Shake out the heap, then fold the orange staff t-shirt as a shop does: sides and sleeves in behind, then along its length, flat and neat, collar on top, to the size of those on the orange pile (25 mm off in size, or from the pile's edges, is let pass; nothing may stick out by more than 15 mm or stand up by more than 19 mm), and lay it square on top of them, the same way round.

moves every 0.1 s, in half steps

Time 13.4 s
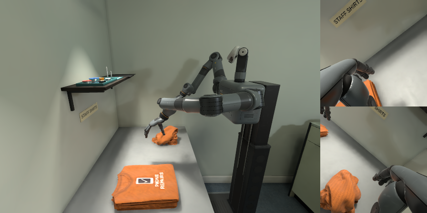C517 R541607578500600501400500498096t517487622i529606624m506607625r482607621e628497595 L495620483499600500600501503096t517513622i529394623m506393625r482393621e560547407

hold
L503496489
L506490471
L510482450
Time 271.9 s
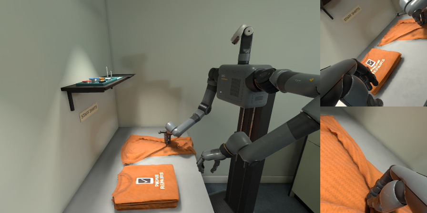C517 R518672539499600500490500599000t516542623i524551625m506546624r487548621e598597550 L563629405492600503593509465028t517476624i526431625m506431625r485431621e645524363

R498510497
R497508499
R500504500
hold
hold
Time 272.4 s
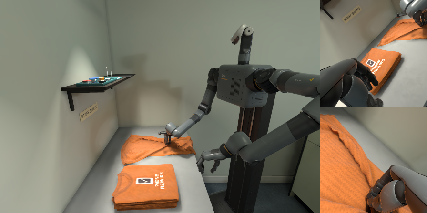C517 R518673539499600500490500599000t516542623i524551625m506546624r487548621e598597549 L563629405492600503593509465028t517476624i526431625m506431625r485431621e645524363

R500500500t504525488i499482492m500494496r500501500
Rt503512494i500494497m500503499r499507500
Rt501493499i501508499m500514500r499512501
Rt501484501i501514499m500515501r499515500
Rt501482501i501515499m500518502r499510500
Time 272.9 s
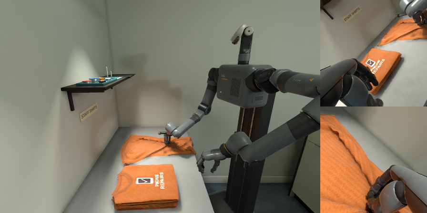C517 R518673539499600500490500599004t517537622i524558624m506557624r486559622e598597549 L563629405492600503593509465028t517476624i526431625m506431625r485431621e645524363

Rt500488501i501511500m500510501r499507499
Rt500496500i500504500r500505500
hold
Ri500499500
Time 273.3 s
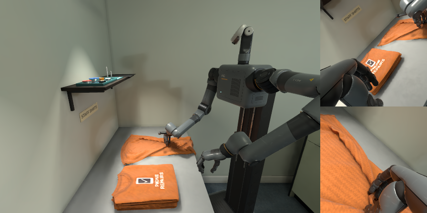C517 R518673539499600500490500599025t517526623i525568624m506567625r486567621e598597549 L563629405492600503593509465028t517476624i526431625m506431625r485431621e645524363

hold
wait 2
R495494484501500497500e483496503
R493484472e474492503
R491462477e485494506
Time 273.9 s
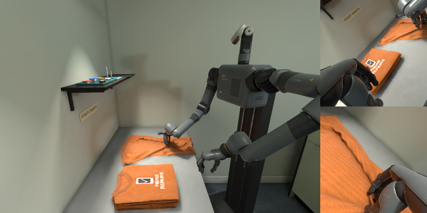C517 R517671536500600501490499599025t517526623i525567624m506567625r486567621e595597550 L563629405492600503593509465028t517476624i526431625m506431625r485431621e645524363

R496444489e502500508
R500442507499494498500e517504513
R503450526500488500500
R505458548500484500500
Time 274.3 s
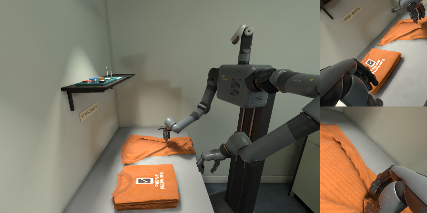C517 R516660536500600500486500599025t517526623i525567624m506567625r486567621e597597554 L563629404492600503593509465028t517476624i526431625m506431625r485431621e645524363

R509464567500482500500
R511472575500482500500
R511478575500484500500
R509484571500486500500
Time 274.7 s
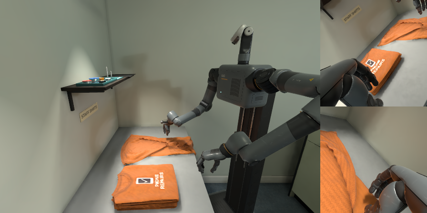C517 R518653552501600500473500596025t517526623i525567624m506567625r486567621e605595567 L563629405492600503593509465028t517476624i526431625m506431625r485431621e645524363

R509488567500486500500e528480556
R509490567500484500500
R509492567500486500500
R508494562500488500500
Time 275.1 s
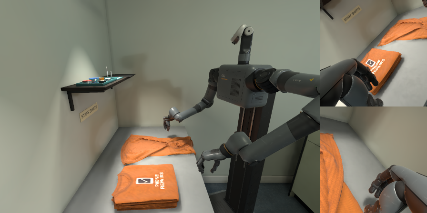C517 R520651566501600500462500593025t517526623i525567624m506567625r486567621e612590578 L563629405492600503593509465028t517476624i526431625m506431625r485431621e645524363

R507496556501488502500
R505498545501490502500
R505498532500494500500
R501498518
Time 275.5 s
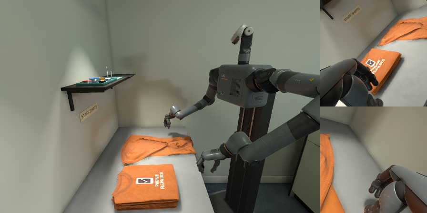C517 R522650577501600500455500590025t517526623i525567624m506567625r486567621e616587584 L563629405491600503593509465028t517476624i526431625m506431625r485431621e645524363

hold
hold
hold
R505502485500502500500t500505500i500496500m500494499r500495500
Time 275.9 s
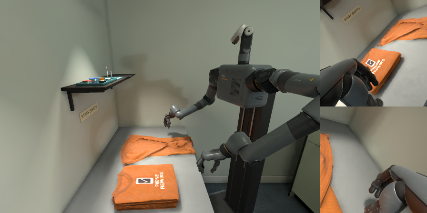C517 R522650577501600500456500590025t517526623i525567624m506567625r486567621e617587584 L563629405492600503593509465028t517476624i526431625m506431625r485431621e645524363

R509506467500506500500e496508489
R511510452500508500500t500505500m500495500r500494500
R513512442500510500500t500504500i500496500m500496500r501494500
R514516436500512500500t500504500i500496500m500496500r500494500
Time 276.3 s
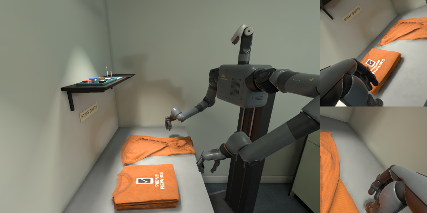C517 R524653566500600500462500592013t517532623i525562624m506560624r486559621e616590580 L563629405492600503593509465028t517476624i526431625m506431625r485431621e645524363

R515518438500512500500t500504500i500496500m500495500r501494500
R514520441500512500500t500504500i500496500m500495500r501494500
R513524442500512500500t500504500i500496500m500495500r500495500
R509526439500512500500t500504500i500496500m500495500e484516461
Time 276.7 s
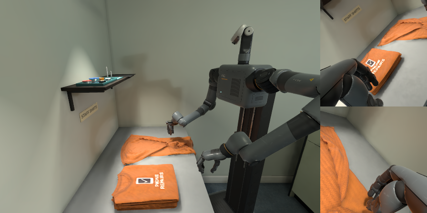C517 R527657553500600500470500595003t517537624i524557624m506554624r487553621e614594570 L563629405491600503593509465028t517476624i526431625m506431625r485431621e645524363

R511528438500512500500t500504500i500496500
R509532439500512500500t500504500i500495500
R508536447500512500500i500497500
R506540466500508500500t501507498i500497499m500497499
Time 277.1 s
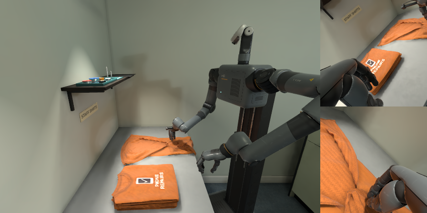C517 R529665540500600501479499598000t517540624i524553625m506552625r487552621e611597560 L563629404492600503593509465028t517476624i526431625m506431625r485431621e645524363

R503542489t502516494i499492497m500495498
R500538500t503524489i499487494m500493496
R499530503t502517493i499490496m500495498
R500516500498502501500t504523489i499486493m500492496r500496500
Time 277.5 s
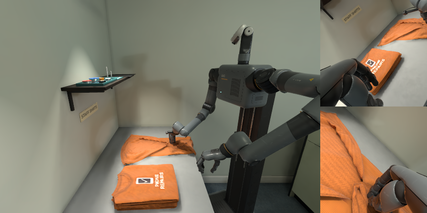C517 R529672540500600501480499598000t516544622i524553624m506550624r487552621e609598557 L563629405491600503593509465028t517476624i526431625m506431625r485431621e645524363

hold
R500500500500500500500
hold
Rt504522489
R500500500
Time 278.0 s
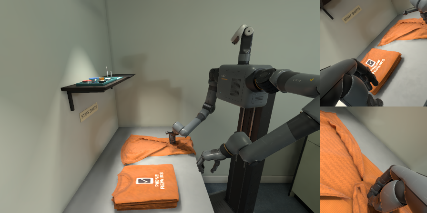C517 R529672540500600500480500598000t516545622i524552624m506550624r487548621e609598557 L563629405491600503593509465028t517476624i526431625m506431625r485431621e645524363

R500500496i499486494
R500502488
R498502485
R497500483
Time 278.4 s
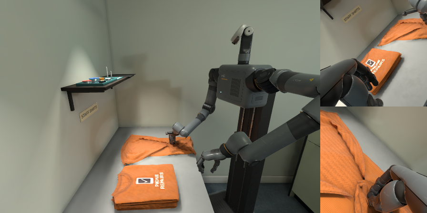C517 R529673538500600500480500598000t516545622i524553624m506550624r487548621e608598556 L563629405492600503593509465028t517476624i526431625m506431625r485431621e645524363

R497500483
R497502483
R497502483
R498502485
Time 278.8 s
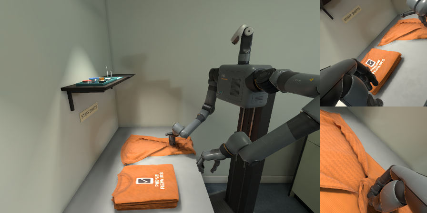C517 R528673534500600500480500598000t516545622i524553624m506550624r487548621e607598553 L563629405492600503593509465028t517476624i526431625m506431625r485431621e645524363

R499502487
R500502488e490498499
R499500491e491498501
R498500497499500498500
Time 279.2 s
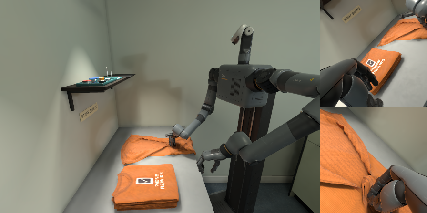C517 R528673532500600501480499598000t516545622i524553624m506550624r487548621e605598552 L563629404492600503593509465028t517476624i526431625m506431625r485431621e645524363

hold
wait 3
R500500500
hold
R500494500
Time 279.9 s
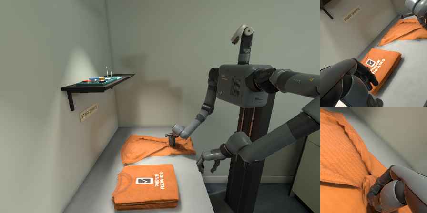C517 R528673531500600500480500598000t516545622i524553624m506550624r487548621e605598552 L563629405492600503593509465028t517476624i526431625m506431625r485431621e645524363

R501480497
R501468497
R501462497
R502464496501494502500
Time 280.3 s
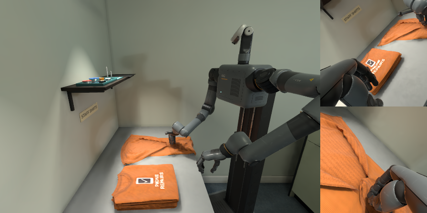C517 R528667531500600500480500598000t516545622i524553624m506550624r487548621e606598553 L563629405492600503593509465028t517476624i526431625m506431625r485431621e645524363

R507472496501484502500
R514482496500476500500
R521488497500472500500t503517492i499489495m500495497r500504500
R529492497500472500500t502508496i499494497m500498498
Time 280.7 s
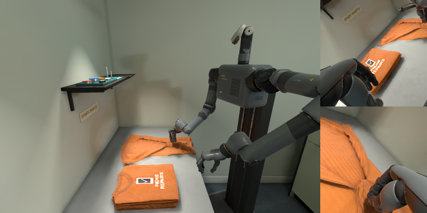C517 R531663530500600500465500594000t516545622i524553624m506550624r487548621e611598558 L563629405492600503593509465028t517476624i526431625m506431625r485431621e645524363

R529494497500472500500t501500499i500499499m500501500
R528498496500472500500t500498500i500501500r500501500
R528502496500474500500
R529504497500474500500e518486538
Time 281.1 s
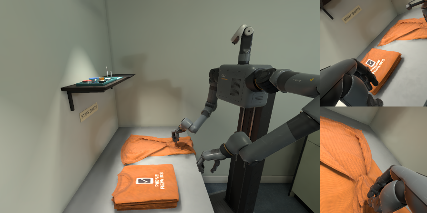C517 R537662529500600500446500584000t517542622i524554624m506551624r487552621e617596566 L563629405492600503593509465028t517476624i526431625m506431625r485431621e645524363

R527508498500472500500i500499500e514484540
R524512498500472500500e513486534
R518516499500476500500e509488527
R509520499500482500500i500498500
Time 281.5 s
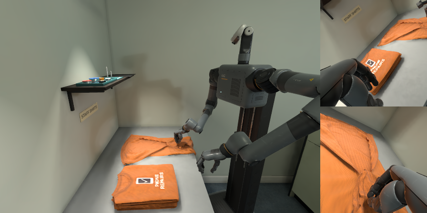C517 R542665528500600500430500571000t516542622i524554625m506551624r487552621e619593573 L563629405492600503593509465028t517476624i526431625m506431625r485431621e645524363

R503530501
R500534500
R499532498
R499522498498500501500t500503499i500497499m500498500r500496500
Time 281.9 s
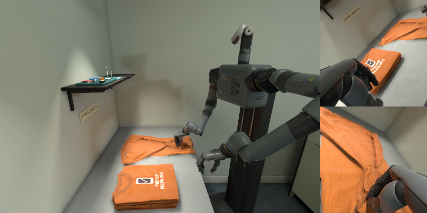C517 R543671528500600501427500569000t516542622i524554625m506551624r487552621e619593573 L563629405492600503593509465028t517476624i526431625m506431625r485431621e645524363

R500510500t501513495i499492496m500495498
Rt503523490i499486494m500492497
Rt504524489i499486493m500492496
hold
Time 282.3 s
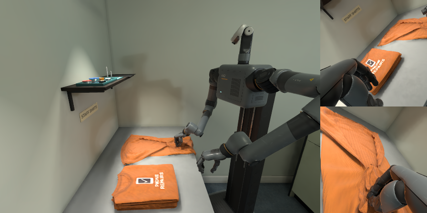C517 R543673528500600500427500569000t516545621i524552624m506550624r487548621e619593572 L563629405491600503593509465028t517476624i526431625m506431625r485431621e645524363

hold
R504500500
R509502499
R514502496
R516502495
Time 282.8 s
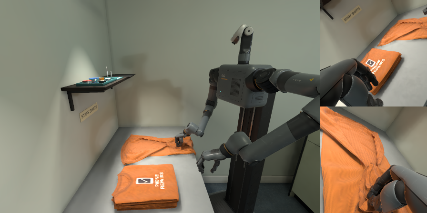C517 R544673528500600500427500569000t516545621i524552624m506550624r487548621e620593572 L563629405492600503593509465028t517476624i526431625m506431625r485431621e645524363

R516500495
R516500495
R516502495
R514502496t504521490i499486494
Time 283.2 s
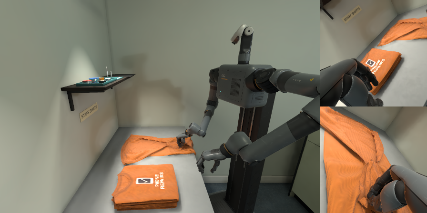C517 R548673527500600500427500569000t516545621i524552624m506550624r487548621e622593572 L563629405492600503593509465028t517476624i526431625m506431625r485431621e645524363

R512500497
R508500498
hold
hold
